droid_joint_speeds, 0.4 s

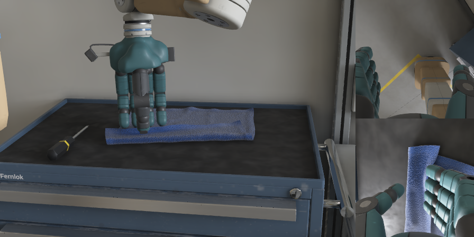R joints -2 62 90 66 -96 29, 337 -567 53, -15 7 -99, 86 -49 -16, 42, tips 0 -35 180, 43 32 183, 14 32 183, -14 32 183, -43 32 183. L joints 49 13 57 15 -104 97, 653 241 97, 0 0 -100, 0 -100 0, 156, tips 0 97 180, 43 -93 183, 14 -93 183, -14 -93 183, -43 -93 183. Torso joints 728. Camera -586 -41 407, 79 -53 -32, -56 -82 -3

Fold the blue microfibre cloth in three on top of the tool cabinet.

[-0.20, 0.10, 0.24, 0.02, 0.23, 0.14, 0.73, 0.000, 0.000, 0.000, 0.000, 0.000, 0.000, 0.000, 0.000, 0.000, 0.000, 0.000, 0.000, 0.000, 0.000, 0.000, 0.01, 0.00, -0.02, 0.00, 0.01, 0.00, 0.00, 0.000, 0.000, 0.000, 0.000, 0.000, 0.000, 0.000, 0.000, 0.000, 0.000, 0.000, 0.000, 0.000, 0.000, 0.000, 0.000]
